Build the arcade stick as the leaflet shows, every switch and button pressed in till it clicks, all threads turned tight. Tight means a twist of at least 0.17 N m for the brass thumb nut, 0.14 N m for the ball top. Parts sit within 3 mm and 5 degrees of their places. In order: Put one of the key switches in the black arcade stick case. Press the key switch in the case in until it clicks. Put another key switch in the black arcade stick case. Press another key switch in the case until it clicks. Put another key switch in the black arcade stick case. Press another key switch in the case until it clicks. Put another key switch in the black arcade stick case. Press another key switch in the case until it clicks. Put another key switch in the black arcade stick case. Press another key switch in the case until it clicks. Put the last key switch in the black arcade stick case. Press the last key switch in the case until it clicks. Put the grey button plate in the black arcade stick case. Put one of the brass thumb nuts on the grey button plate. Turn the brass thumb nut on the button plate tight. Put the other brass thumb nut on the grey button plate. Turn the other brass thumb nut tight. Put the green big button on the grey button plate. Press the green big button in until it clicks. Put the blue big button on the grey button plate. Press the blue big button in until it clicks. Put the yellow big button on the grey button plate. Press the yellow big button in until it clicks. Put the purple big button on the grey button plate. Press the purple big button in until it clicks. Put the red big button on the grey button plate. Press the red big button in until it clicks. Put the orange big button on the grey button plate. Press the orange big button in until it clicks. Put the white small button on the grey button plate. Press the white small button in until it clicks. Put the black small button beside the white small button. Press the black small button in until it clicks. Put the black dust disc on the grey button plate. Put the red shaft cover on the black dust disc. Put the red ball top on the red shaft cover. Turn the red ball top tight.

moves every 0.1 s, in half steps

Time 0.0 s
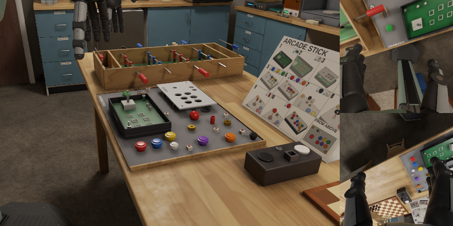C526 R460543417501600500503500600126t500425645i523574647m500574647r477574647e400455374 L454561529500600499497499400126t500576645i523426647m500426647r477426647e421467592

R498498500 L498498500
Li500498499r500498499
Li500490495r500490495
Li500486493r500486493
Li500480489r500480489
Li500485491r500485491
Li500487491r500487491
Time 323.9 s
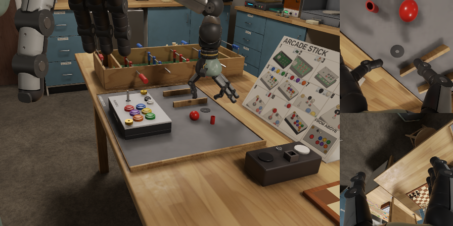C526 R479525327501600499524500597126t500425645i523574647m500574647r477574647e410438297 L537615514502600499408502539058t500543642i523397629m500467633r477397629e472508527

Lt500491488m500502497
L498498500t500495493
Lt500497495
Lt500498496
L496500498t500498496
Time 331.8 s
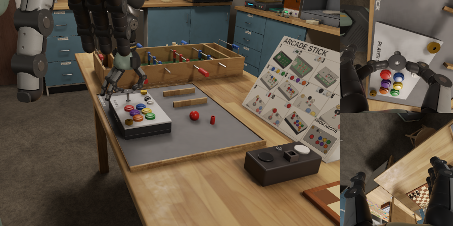C526 R478525327501600499524500597126t500425645i523574647m500574647r477574647e411438297 L468607507498600500585502553031t500527629i523418643m500478631r477418643e434494556

L496510500
L498512500
L498514500
L498516500
L498518498
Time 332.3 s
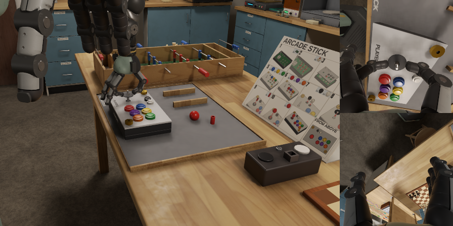C526 R479525327501600499524500597126t500425645i523574647m500574647r477574647e411438297 L468611507498600501585501553031t500527629i523418643m500478631r477418643e435495556

L498522498
L498518500
L498512500
hold
hold
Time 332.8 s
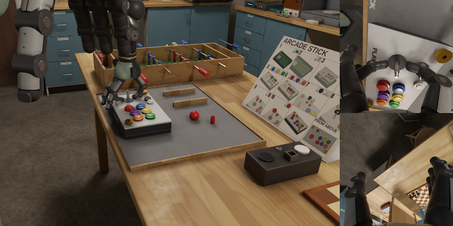C526 R479525327501600499524500597126t500425645i523574647m500574647r477574647e411438297 L468616507498600500585502552031t500527629i523418643m500478631r477418643e437497555

hold
L498500498t500498499m500503499
L498502498t500501500m500501500
Lm500499500
hold
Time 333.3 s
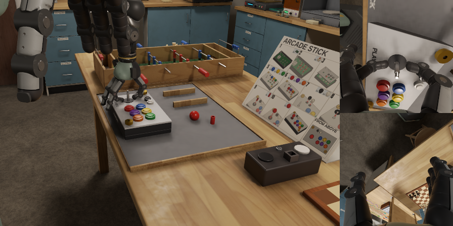C526 R478525327501600499524500597126t500425645i523574647m500574647r477574647e411438297 L468616507498600501585501552031t500527629i523418643m500478631r477418643e437497555

Lt500502500m500498500
L498496500m500498500
L498478500t500507500i500499499m500494500r500499499
L498456500t500507501i500490494m500492500r500489494
L496438500t500505501i500488493r500487492
L498430500t500502500i500484490r500487491
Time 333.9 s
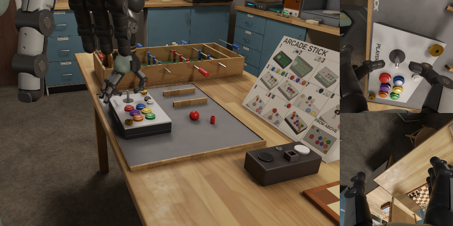C526 R479525327501600499524500597126t500425645i523574647m500574647r477574647e411438297 L468608507498600500585501552045t500533629i523411639m500470631r477410639e434494556

L498438498i500489492r500489492
L498458498i500492494r500492494
L498478500i500495496r500495496
Lr500498498
Lr500498498
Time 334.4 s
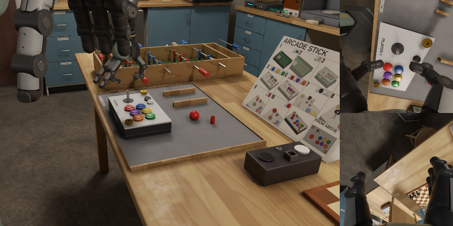C526 R479525327501600499524500597126t500425645i523574647m500574647r477574647e411438297 L468598507498600500585501553047t500534629i523398629m500469631r477400632e430491557

Lr500496497
Lt500500501
Lt500504506m500495505
Lt500514514m500482514r500499499
Lt500532516m500467515
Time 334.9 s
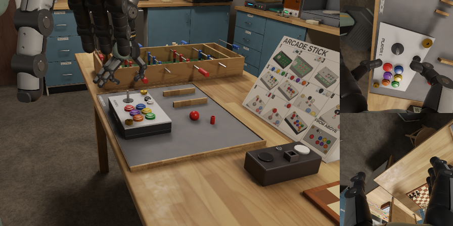C526 R478525327501600499524500597126t500425645i523574647m500574647r477574647e411438297 L468598507498600500585501553058t500538635i523398629m500462637r477397629e430491557

Lt500532512m500465510
Lt500529504
Lt500516499m500489500
hold
hold
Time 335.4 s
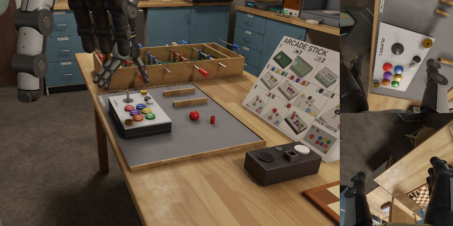C526 R479525327501600499524500597126t500425645i523574647m500574647r477574647e411438297 L468598507498600500585501553126t500575645i523398629m500426647r477397629e430491557

L510484497t500499500m500502500
L527472492t500496500m500505500
L555478483t500492500m500508500
L580492477t500490499m500510499
L594498472t500490499m500510499
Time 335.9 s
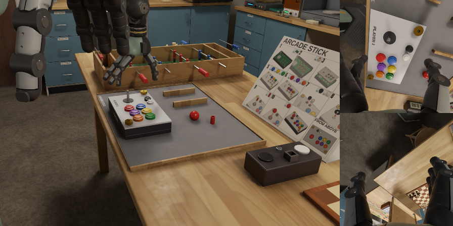C526 R478525327501600499524500597126t500425645i523574647m500574647r477574647e411438297 L480594504498600500585502553115t500567646i523398629m500435647r477397629e438494555

L596498472t500492499m500510499
L598498472t500493500m500510500
L598498472t500494500m500511500e573520452
L596498472502500498500t500493500m500512500e574514447
L598496470t500493499m500512500e572508442
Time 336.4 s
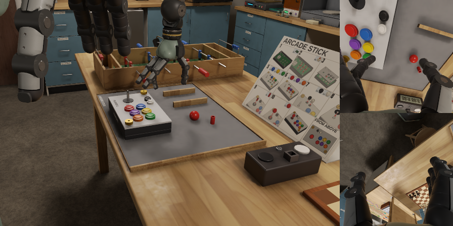C526 R479525327501600499524500597126t500425645i523574647m500574647r477574647e411438297 L507595497498600500585502553088t500557645i523398629m500451646r477397629e458500543

L596498472t500492499m500512500e572496436
L598498474t500492500m500511500e573486430
L598502474502500496500t500492500m500512500e567494426
L594512474t500491500m500512500e559508422
L571536480t500491500m500512500
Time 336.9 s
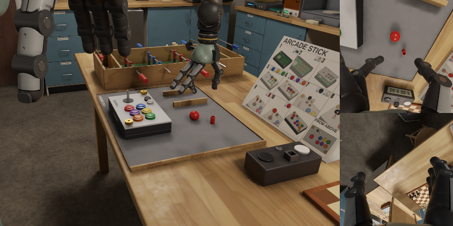C526 R479525326501600499524500597126t500425645i523574647m500574647r477574647e411438297 L534596489498600500585502553060t500546645i523398629m500468646r477397629e476500524

L547558487t500491500m500512500
L520560493t500490500m500505500
L504548498t500489500m500505500
L498524500t500488500
Lt500488500
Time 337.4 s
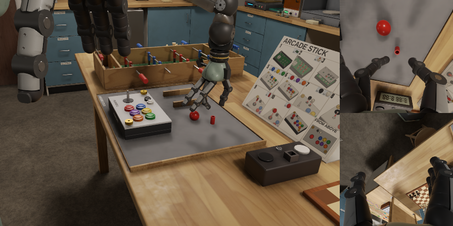C526 R479525327501600499524500597126t500425645i523574647m500574647r477574647e410438297 L540609488498600500585502553036t500533645i523398629m500479646r477397629e481506514

Lt500495500m500501500
Lt500497499i500502502m500506498r500503502
Lt500499500i500499500m500500501r500501500
L496500500t500495500m500499500
L496514500r500498499
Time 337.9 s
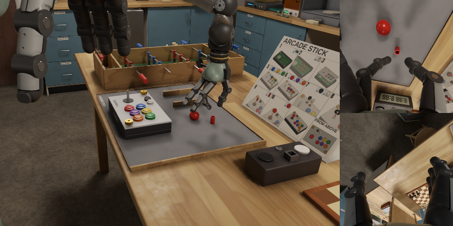C526 R479525326501600499524500597126t500425645i523574647m500574647r477574647e410438297 L540610488498600500585501553027t500526645i523397629m500482646r477399630e481506514

L498530500t500499500m500501500
L498540500t500498499i500501501m500506498r500501501
L498542500t500499500i500499499m500499500r500501501
L498534500t500498500
L496524500
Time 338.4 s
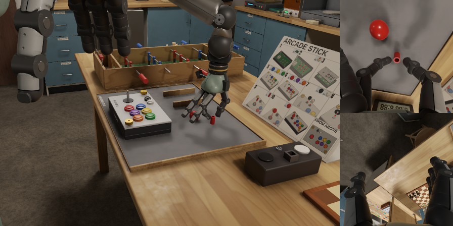C526 R479525326501600499524500597126t500425645i523574647m500574647r477574647e410438297 L540620488498600501585501553023t500522645i523398630m500481646r477397629e481511510

L496510500
L496502500
hold
hold
L498500500t500497500m500502500
L498500500498500500500t500496500m500504500
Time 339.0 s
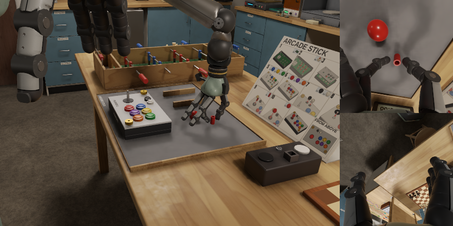C526 R479525326501600499524500597126t500425645i523574647m500574647r477574647e410438297 L540622488498600501585501553023t500521645i523399630m500480646r477397629e481512509

Lt500496500
Lt500496500m500504500
Lt500496500m500504500
L496496500t500496500m500504500
L496480500t500496500m500504500
